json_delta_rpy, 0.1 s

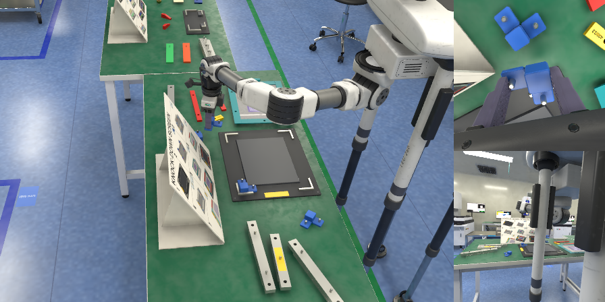R 723 -172 891, 2 0 -100, -33 -95 -1, 49. Base. Camera 919 1155 1905, -15 -74 -65, -99 16 5

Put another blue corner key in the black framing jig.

{"arm": {"position": {"x": -20.5, "y": 6.0, "z": -8.4}, "rotation": {"roll": 0.0, "pitch": 0.0, "yaw": 4.0}, "grip": 0.32}}
